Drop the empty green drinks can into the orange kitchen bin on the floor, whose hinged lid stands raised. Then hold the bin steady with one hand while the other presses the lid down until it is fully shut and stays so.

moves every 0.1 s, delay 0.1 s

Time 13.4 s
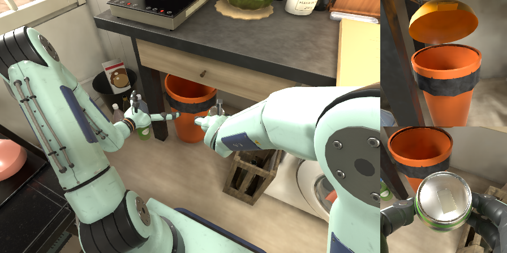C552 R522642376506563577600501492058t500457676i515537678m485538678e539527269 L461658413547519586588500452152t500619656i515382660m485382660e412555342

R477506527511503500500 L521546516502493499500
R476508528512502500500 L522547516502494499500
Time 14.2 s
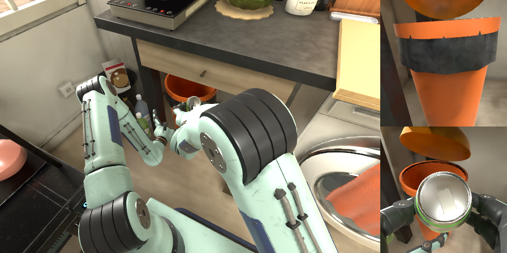C552 R501649400510535593599504488058t500457676i515537678m485538678e515549288 L480699427531513594595500468152t500619656i515382660m485382660e424605370

R477512524513498499500e476540516 L523547517501494500500e526553506
R481511521512499500500 L519541514501494500500
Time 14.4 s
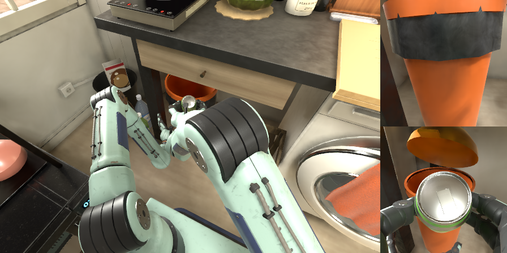C552 R496651405509527596599504489058t500457676i515537678m485538678e510557292 L484709431527512596596500473152t500619656i515382660m485382660e429617372

R484509515509499500500 L515531511501496500500
R492504508505499500500 L509517507500498500500
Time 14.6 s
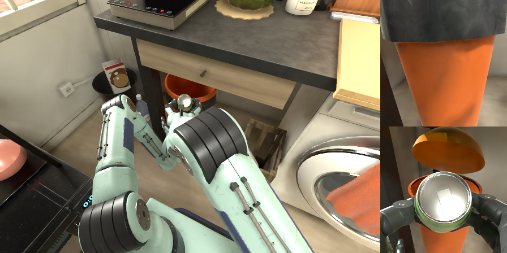C552 R492653410509519598599505490058t500457676i515537678m485538678e505565294 L488718434523510597597500476152t500619656i515382660m485382660e434628373

R497502503 L503507503
R500499501501500500500
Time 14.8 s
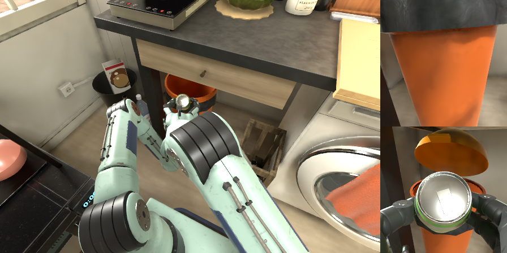C552 R491654411508516598599505491058t500457676i515537678m485538678e504569296 L490721435522510597597500478152t500619656i515382660m485382660e437633373

hold
hold
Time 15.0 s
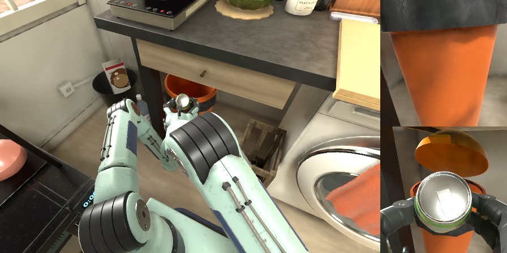C552 R491654411508516598599505491058t500457676i515537678m485538678e503569296 L490721435522510597597500478152t500619656i515382660m485382660e437633373

R502500510 L502501506
R505500525 L505502515
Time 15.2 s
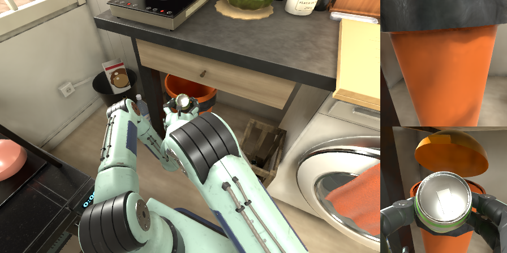C552 R491654412508516598599505491058t500457676i515537678m485538678e503569296 L490721435522511597597500477152t500619656i515382660m485382660e437633373

R507501539 L507503521500499500500
R508501547 L508503522
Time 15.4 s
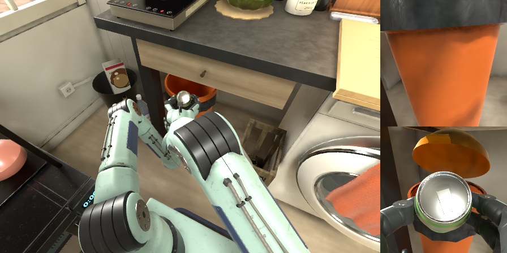C552 R492654418509516598599505490058t500457676i515537678m485538678e505571298 L491721439522510597597500478152t500619656i515382660m485382660e438633373

R508501552 L508504522
R509501553 L507503522
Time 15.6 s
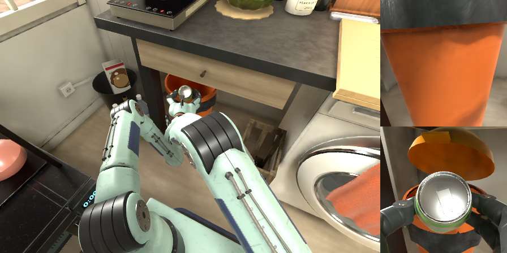C552 R494654429509516598599505490058t500457676i515537678m485538678e508576303 L493722444522510597598500478152t500619656i515382660m485382660e440634373

R508502550 L506503520
R508504547 L505502518
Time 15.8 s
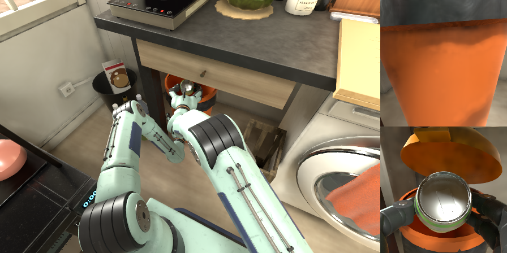C552 R495655440509516598599505490058t500457677i515537678m485538678e511583308 L494723449521510597598500478152t500619656i515382660m485382660e442635373

R507509541 L504502515
R508515534 L503501513
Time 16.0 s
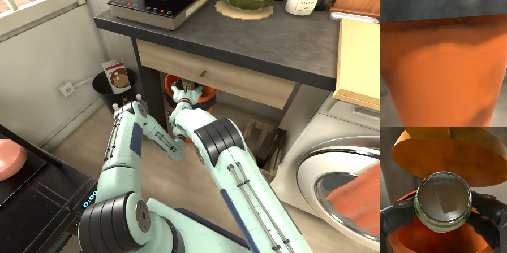C552 R497656450509516598599505490058t500457677i515537678m485538678e514591312 L495723452522510597598500478152t500619656i515382660m485382660e443636373

R507517528 L503502512
R506518524500499500500 L502501512
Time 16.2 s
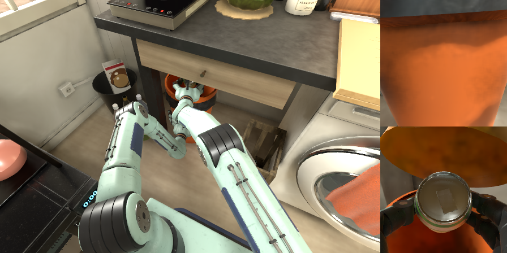C552 R499659456509516598599505490058t500457676i515537678m485538678e516600315 L496724455522510597598500478152t500619656i515382660m485382660e444637373

R503513516 L502501508e499503499
R501506507 L501500504
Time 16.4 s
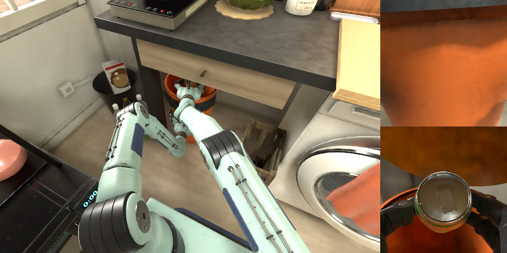C552 R500663461509516598599505490058t500457676i515537678m485538678e519609318 L496724458521510597598500478152t500619656i515382660m485382660e445638373

hold
hold
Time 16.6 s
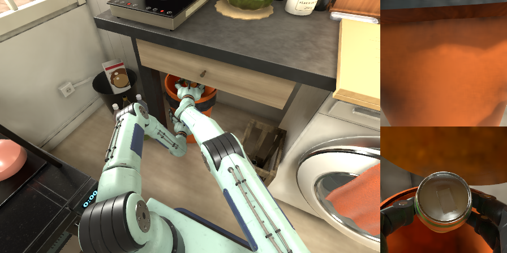C552 R500663462508516598599505491058t500457676i515537678m485538678e520613318 L496724458521511597598500478152t500619656i515382660m485382660e444638373

Rt500509499m500491498 Lt500499501
R500500499t500504499i500497499m500496499 Lt500495504i500505502m500505502
R500500498t500500499i500501500m500501500 Lt500492507i500508505m500508505
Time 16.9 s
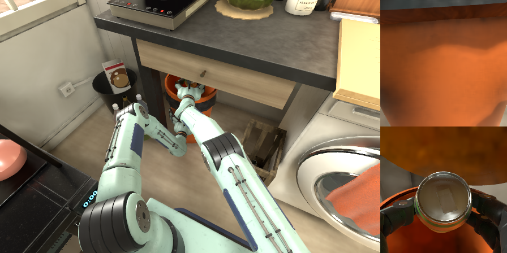C552 R500663462508516598599505491058t500457677i515537678m485538678e520613318 L496724458522511597598500478152t500619657i515382660m485382660e444638373

Rt500499500 Lt500490509i500511507m500511507
R500499498i500501500m500501500 Lt500489509i500511508m500511508
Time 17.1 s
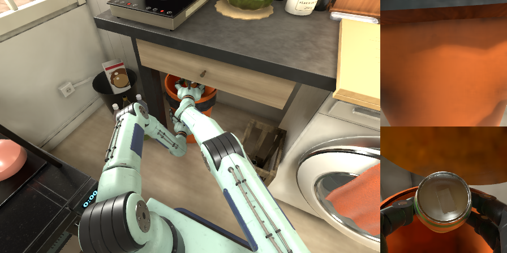C552 R500664462508516598599505491060t500456676i515537678m485539678e520612318 L496724458522511597598500478152t500615660i515386663m485386663e444638373

Rt500499500i500501500m500501500 Lt500495504i500499499m500511508
R500499498t500499500i500502500m500502500 Lt500497502i500499499m500501501
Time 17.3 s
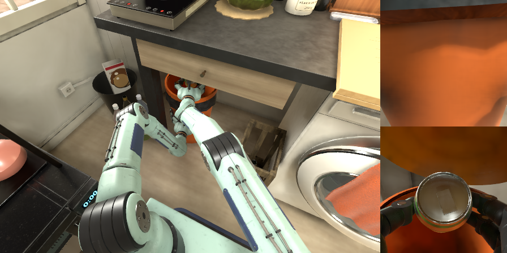C552 R500663461508516598599505491062t500455676i515538678m485540678e519611318 L496724458522511597598500478152t500611664i515388664m485391666e444638373

Rt500495500i500506500m500506500 L500500501t500495503i500501500m500502501
R499499496t500492500i500511500m500509500 Li500503502m500503501
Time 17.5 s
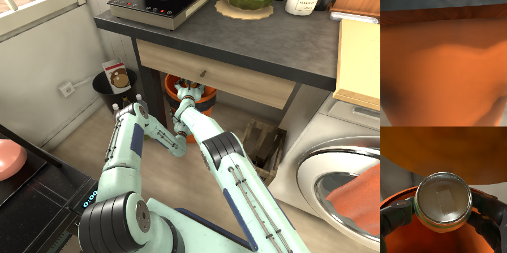C552 R500664461508516598599505491063t500454676i515539678m485541678e519611318 L496724458522511597598500478152t500611664i515388664m485391667e444638373

R497499486t500490500i500513500m500511500e490481493 Lt500493504i500506503m500506503
R495497474t500489500i500513500m500512500 Lt500494504
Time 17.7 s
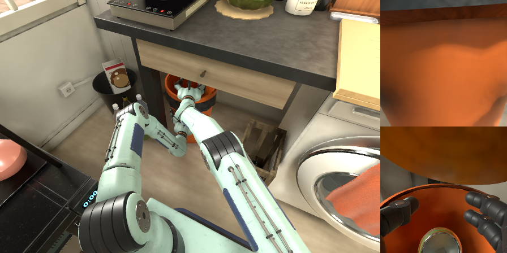C552 R500663460508516598599505491071t500450676i515543678m485545678e519610318 L496724458522511597598500478152t500610665i515387664m485391666e444638373

R494496465t500489500i500512500m500512500
R494496461t500489500i500512500m500512500 L500500501
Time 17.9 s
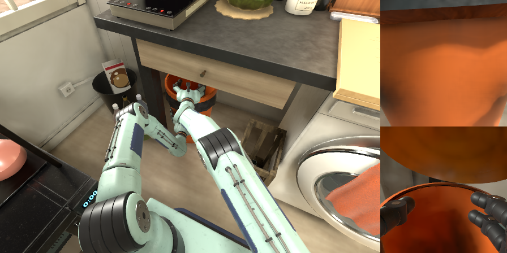C552 R499663455508516598600505491085t500444677i515552678m485552678e516603316 L496724458522511597598500478152t500610665i515389664m485391667e444638373

R497494458501501501500t500489500i500512500m500512500
R505492455503503504500t500488500i500512500m500512500
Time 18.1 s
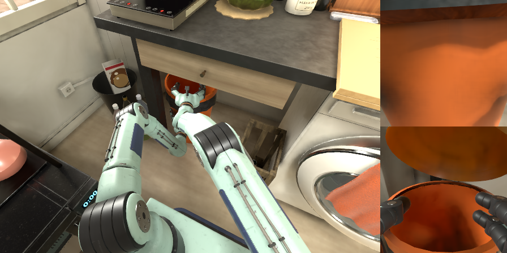C552 R497662447508516598600505491099t500437677i515559678m485559678e513595313 L496724458522511597598500478152t500611665i515389664m485392667e444638373

R515491463505505508500t500487500i500512500m500512500
R526492480508507511500t500489500i500512500m500511500
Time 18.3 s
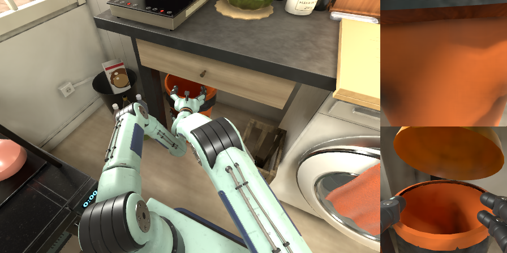C552 R498660437509514599599508490114t500430677i515566678m485566679e512587310 L496724458522510597598500478152t500611665i515389664m485391667e444638373

R534493496510509512500t500490500i500511500m500511500e505503504
R537492504511509512500t500493500i500510499m500510499e507509507
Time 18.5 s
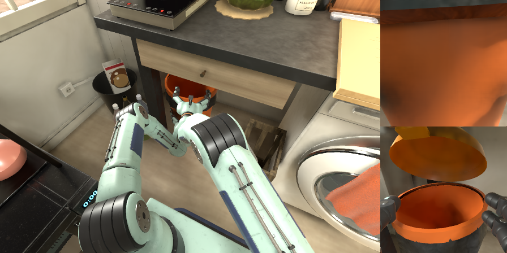C552 R503658432512510599598516487129t500422677i515574678m485574679e513583309 L496724458522511597598500478152t500610665i515389664m485391667e444638373

R538491508511507513500t500494500i500506500e511511510
R539492511511505513500t500498500i500503500e517511512
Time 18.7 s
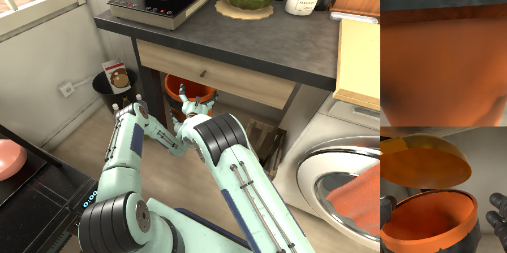C552 R511656433518504598595526482141t500417677i515580678m485580678e514585310 L496724458522511597598500478152t500610665i515389664m485392667e444638373

R538490515511502513500t500501500m500501500 Lt500494503i500506503m500504502
R537489517510500513500
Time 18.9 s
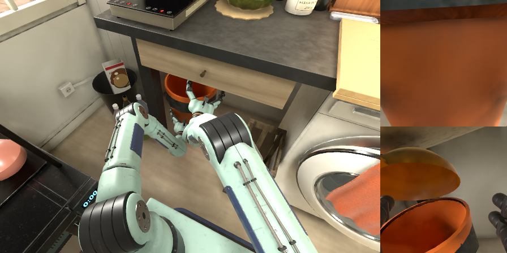C552 R519654435521498598591537481147t500414677i515583678m485583678e518587313 L496724458522511597598500478152t500610665i515389664m485391667e444638373

R537489519509499512500t500501500
R535488521508497512500
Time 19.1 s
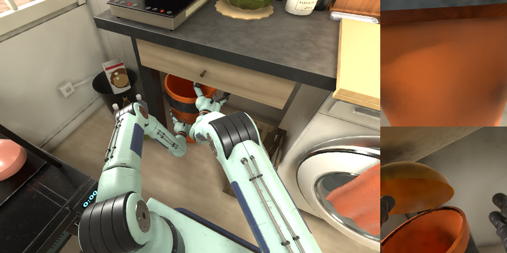C552 R527652439522493597587547484145t500416677i515583678m485583678e523588315 L496724458522511597598500478152t500611664i515389664m485391667e444638373

R534488522507496512500
R533488522507495512500
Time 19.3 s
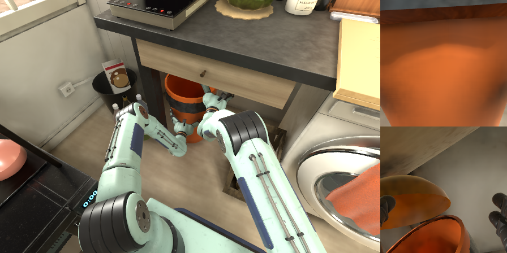C552 R534649443521489597583555488145t500416677i515583678m485583678e529590318 L496724458521511597598500478152t500611664i515389664m485392667e444638373

R530489521506495511500e524509508
R526491518505495509500
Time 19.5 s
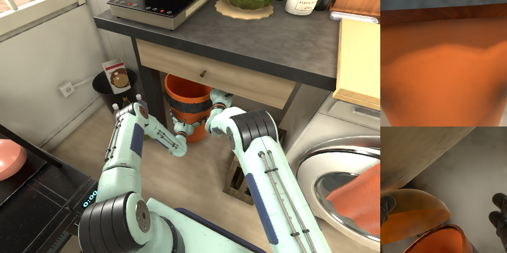C552 R541646448519485597578563494145t500416677i515583678m485583678e535592320 L496724458522511597598500478152t500611664i515389664m485392667e444638373

R517493512504497506500
R510497505502499503500
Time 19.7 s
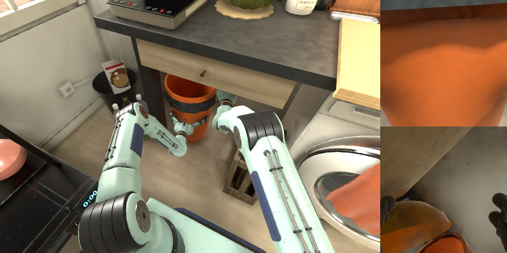C552 R547644452517483597573568500145t500416677i515583678m485583678e540593322 L496724458521511597598500478152t500611664i515389664m485392667e444638373

hold
hold
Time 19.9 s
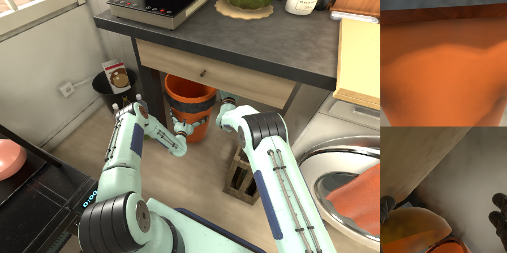C552 R549643454516482597571570501145t500416677i515583678m485583678e542594322 L496724458521511597598500478152t500611664i515389664m485392667e444638373

hold
R495498511501497501500
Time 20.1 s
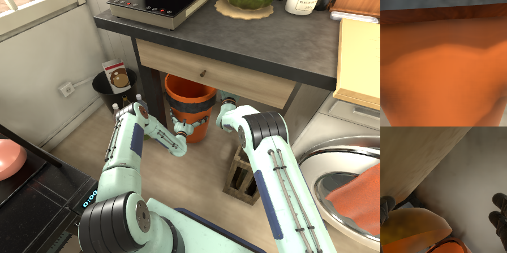C552 R549643453516482597571570501145t500416677i515583678m485583678e542594322 L496724458521511597598500478152t500611664i515389664m485392667e444638373

R490497522502494501500
R488497527502493501500
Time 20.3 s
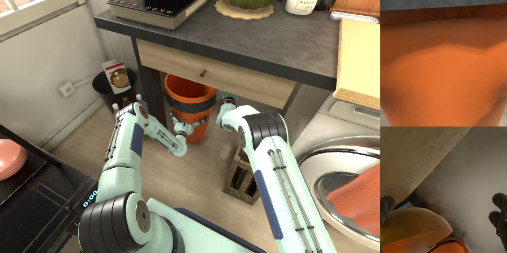C552 R548643455515481597571571503145t500416677i515583678m485583678e542596323 L496724458521511597598500478152t500611664i515389664m485392667e444638373

R487496527502492502500
R488496527502492502500
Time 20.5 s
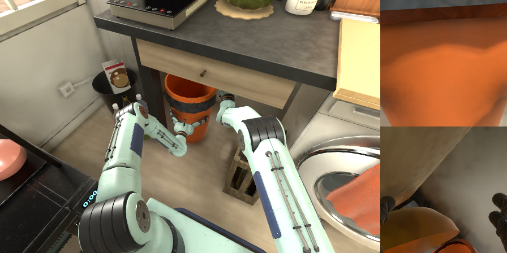C552 R546642461510479597570571508145t500416677i515583678m485583678e543601324 L496724458521511597598500478152t500611664i515389664m485392667e444638373

R488497525502493501500
R489500521502493501500
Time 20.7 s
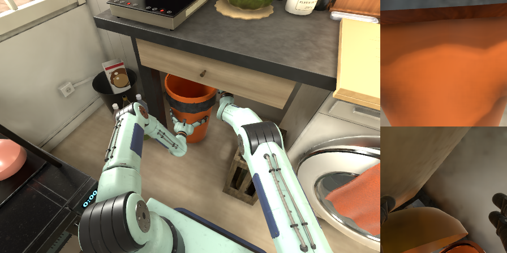C552 R543641467505478597568572513145t500416677i515583678m485583678e544608325 L496724458521511597598500478152t500611664i515389664m485392667e444638373

R490502517501494500500
R492506509500495499500
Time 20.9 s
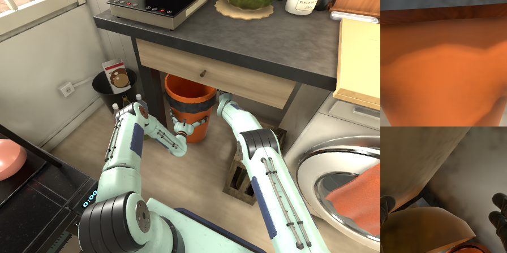C552 R541641472501476597567573517145t500416677i515583678m485583678e545617325 L496724458521511597598500478152t500611664i515389664m485392667e444638373

R493510498499497498500
R496515489497499496500
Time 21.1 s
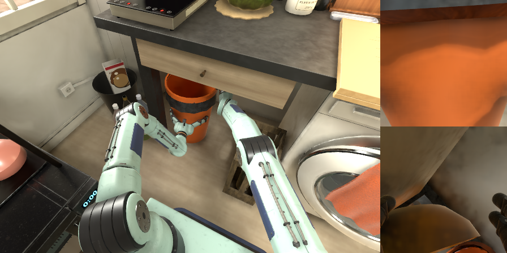C552 R539642474498476597566572519145t500416677i515583678m485583678e546624325 L496724458521511597598500478152t500611664i515389664m485392667e444638373

R496514483496499494500e491468500 Lt500494504i500506504m500503502e501500500
R496515480495499493500
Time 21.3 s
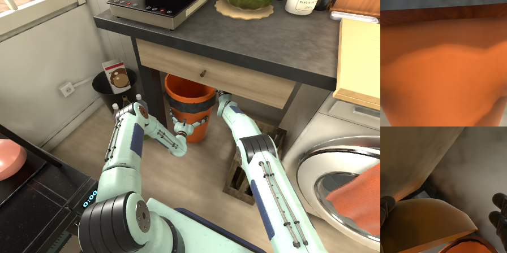C552 R538645472496478597568571519146t500415676i515583678m485583678e546620325 L496724458521511597598500478152t500611664i515389664m485392667e444638373

R497516479494500491500
R497518479493500490500
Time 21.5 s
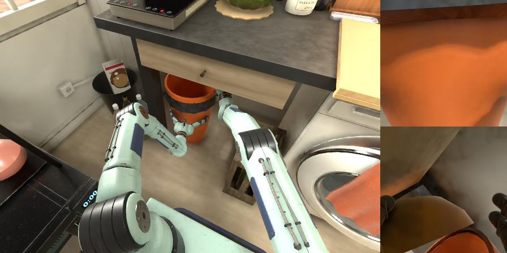C552 R537648468494481598571568517146t500415676i515583678m485583678e544613325 L496724458522511597598500478152t500611664i515389664m485391666e444638373

R497518479493499490500
R497518480494499490500
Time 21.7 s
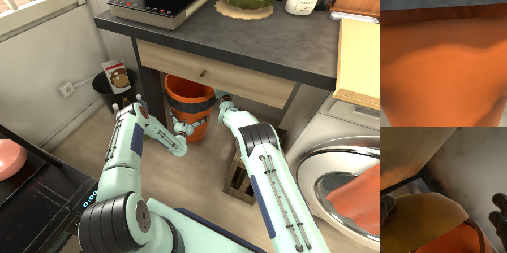C552 R536652463493487599576564514146t500415676i515583678m485583678e542607324 L496724458522510597598500478152t500611664i515389664m485391667e444638373

R498518483494499491500e491487497
R497518485494498491500e491490497
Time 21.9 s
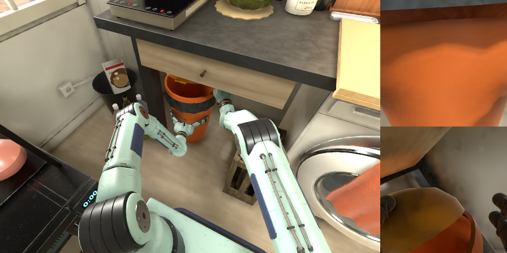C552 R536656459492492599580559512146t500415677i515583678m485583678e541602323 L496724458522510597598500478152t500611664i515389664m485391667e444638373

R498518487495498491500e492495498
R499516489496498492500
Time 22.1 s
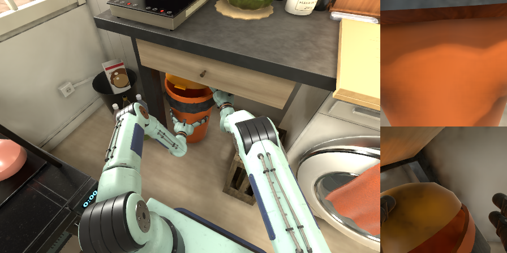C552 R535660455490496599583554511146t500415677i515583678m485583678e539600323 L496724458522510597598500478152t500611664i515389664m485391667e444638373

R499509494497499496500
R500503498
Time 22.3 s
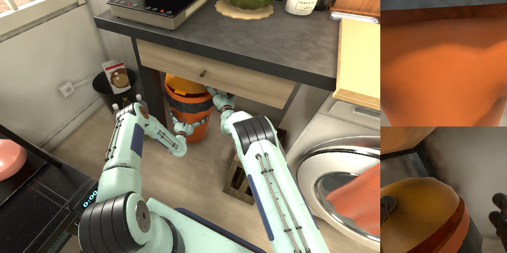C552 R535663453488500599586549510146t500415677i515583678m485583678e538599322 L496724458522511597598500478152t500611664i515389664m485391667e444638373

hold
hold
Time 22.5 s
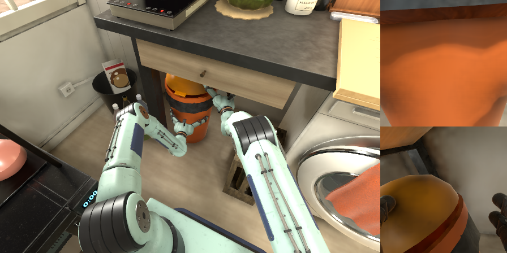C552 R535664452488501599587549510146t500415677i515583678m485583678e537599322 L496724458522511597598500478152t500611664i515389664m485391667e444638373

hold
R500502500
R499504499
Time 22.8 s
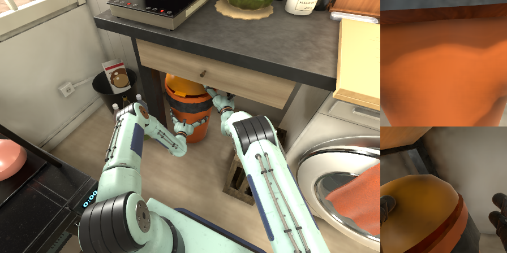C552 R535664452488501599587549510146t500415677i515583678m485583678e537599322 L496724458522511597598500478152t500611664i515389664m485391667e444638373

R499506498
R499506498
